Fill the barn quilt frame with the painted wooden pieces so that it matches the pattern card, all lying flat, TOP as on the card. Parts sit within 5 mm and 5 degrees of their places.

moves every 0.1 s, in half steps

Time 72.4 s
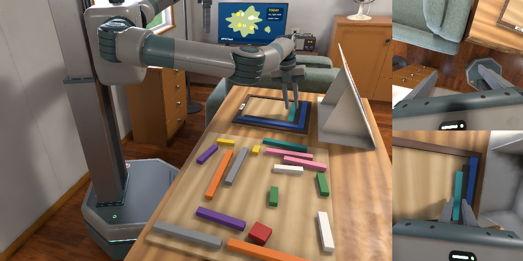C531 R601635525521597492588477457026e538566461 L515577645500600500507500400128e466538708

R473460445513540511500
R471470437513544511500
R469480438513544511500
R469488436511546511500
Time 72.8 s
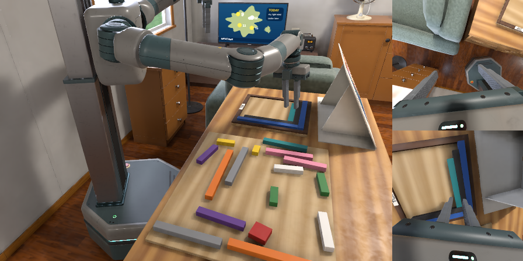C531 R597630515513599495575487435030e535565452 L515577645500600500507500400128e466538708

R471494435511546513500
R471498435509546514500
R471498435509544514500
R471498437507544512500
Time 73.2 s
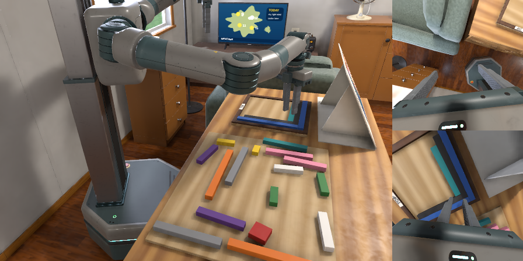C531 R592629503503600499552497415030e531566443 L515577645500600500507500400128e465538708

R471498435504544508500
R473498435502544506500
R473498435500544502500
R475498435500546500500
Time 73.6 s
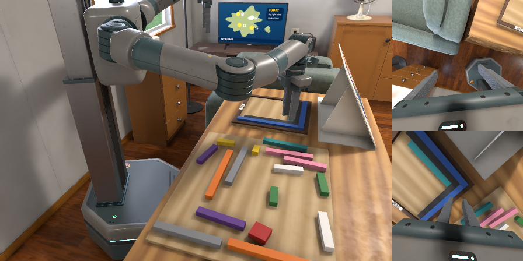C531 R587629492500600500528500404030e526566434 L515577645500600500507500400128e465538708

R475498435500546500500
R475498435500546500500
R475500435500544500500
R475502435500544500500
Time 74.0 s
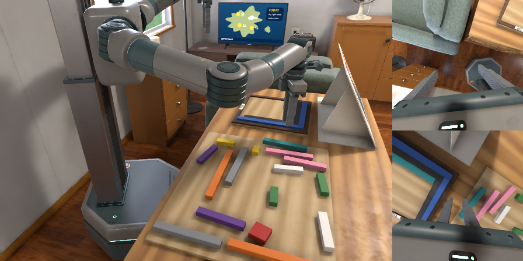C531 R584629482501600500504500400030e520567425 L515577645500600500507500400128e465538708

R475504437500544500500e466496458
R475504439500544502500
R477506447500544502500
R482506455500544500500
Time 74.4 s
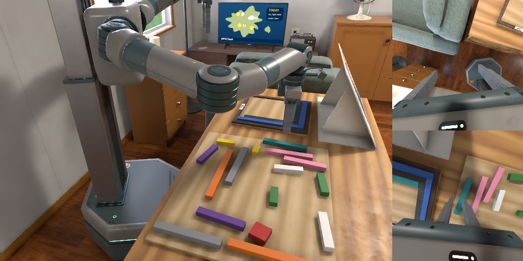C531 R579630470500600500474500404030e514566417 L515577645500600500507500400128e466538708

R486504469500536500500
R491502478500526500500
R493502488
hold
